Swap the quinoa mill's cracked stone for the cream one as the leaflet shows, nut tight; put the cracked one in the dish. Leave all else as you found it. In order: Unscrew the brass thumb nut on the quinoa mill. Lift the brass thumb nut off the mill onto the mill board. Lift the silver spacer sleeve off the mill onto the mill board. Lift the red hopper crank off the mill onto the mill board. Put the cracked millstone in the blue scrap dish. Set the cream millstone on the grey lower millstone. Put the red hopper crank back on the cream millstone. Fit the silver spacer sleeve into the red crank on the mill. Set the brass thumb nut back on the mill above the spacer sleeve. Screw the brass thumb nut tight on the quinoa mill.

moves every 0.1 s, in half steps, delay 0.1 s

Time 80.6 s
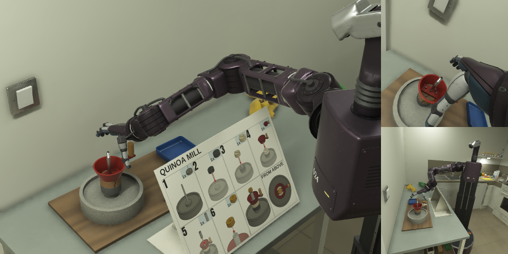C534 R446743572473596501440483578081t512469590i518610590m503610592r489609589l474603573e528693589

R490544498t500511508i500488509m500488508r500491506
R487554497t500508505r500496502l501496504
R486552499t500505503
R489546499498500501500t500498499i500497501m500498501
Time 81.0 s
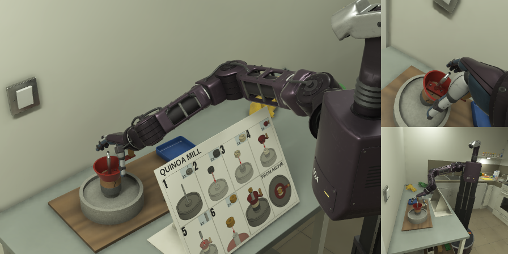C534 R443752571474596501440483578081t513481598i518597600m503597601r489598597l476595581e527696587

R493532498t500494496i500496502m500498501r500497502l500493505
R497516497t500502502i500488505m500488504r500489504l500486509
R500502497500498500500t500511506r500488504l500487508
R502498499t500510505i500502499m500490502r500490502
